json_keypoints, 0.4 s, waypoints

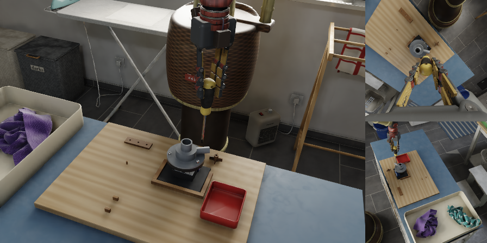R 583 207 320, -1 1 -100, -80 59 1, 31. Camera 1292 459 759, -74 -33 -59, -44 90 4
{"arm": {"points": [583.9, 205.4, 440.1, 603.7, 191.7, 319.8, 562.8, 222.0, 320.4]}}

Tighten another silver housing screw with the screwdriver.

{"arm": {"points": [596.8, 213.8, 440.0, 605.1, 216.9, 319.9, 585.8, 211.7, 320.1]}}
